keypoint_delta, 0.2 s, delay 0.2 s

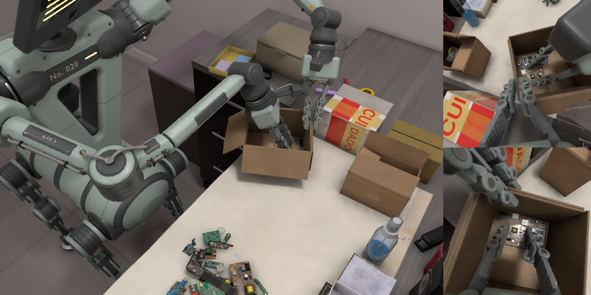R 168 694 640, 48 88 -5, -10 1 -99, 36. L 223 637 664, -8 85 -52, -99 0 15, 8. Camera 724, 0 74 67, 100 0 0

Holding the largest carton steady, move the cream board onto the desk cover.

R501503500498499484502499516 L500500500496500501505500500
